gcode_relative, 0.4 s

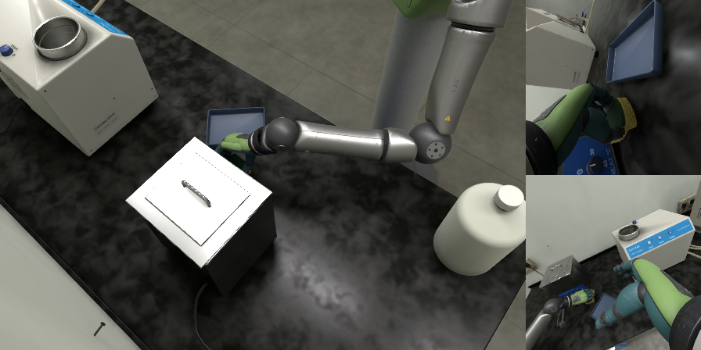R 548 -100 405, -7 81 -59, 100 2 -8, 96, tips 15 -12 123, 21 106 124, 4 106 125, -13 107 122, -28 104 102. L 613 244 31, 43 20 -88, -48 88 -3, 40, tips 15 -17 125, 21 -73 126, 4 -71 126, -12 -64 122, -27 -66 109. Camera 615 850 1000, -6 -50 -86, -96 25 -8

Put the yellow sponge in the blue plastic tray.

T2 G91 G1 X-35.7 Y8.4 Z0.3 A0.0 B0.0 C0.0 S25.5
